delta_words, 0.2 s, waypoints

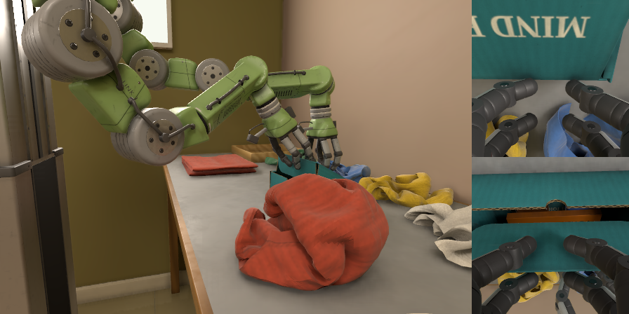R 166 122 732, 52 84 19, -35 0 94, 23, tips 19 -19 147, 18 20 146, -18 20 146, -18 -20 146. L 270 160 834, 11 99 3, -33 1 94, 24, tips 18 21 147, 18 -19 146, -18 -20 147, -18 20 147. Base. Camera 241, 0 16 99, 100 0 0

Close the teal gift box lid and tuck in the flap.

R left 1 down 10 tipaway 1 tipright 3 open 2t500499500i500501501m500500500r500499500 L left 4 down 12 near 1 tipaway 1 tipleft 1 open 9t501498499i500490504m500500500r500500500 B500500500
